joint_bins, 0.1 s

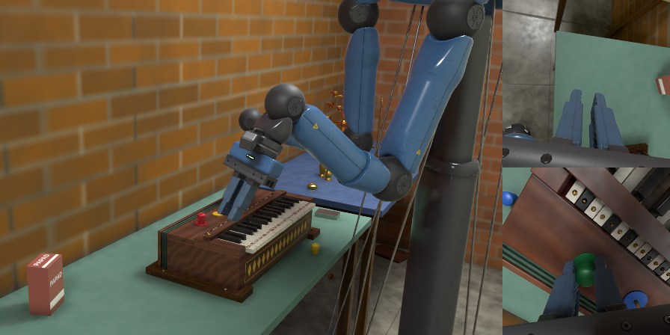R joints 24 -10 114 0 -104 -29, 345 -333 143, 0 0 -100, -8 100 0, 22. L joints 10 15 114 0 -101 -150, 577 304 322, 46 8 -88, 58 -78 23, 15. Torso joints 784. Base. Camera 833 1236 677, -29 -92 -27, -96 29 4

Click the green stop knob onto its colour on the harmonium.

128 128 128 128 128 128 0 128 128 128 128 128 128 39 128 128 128 128
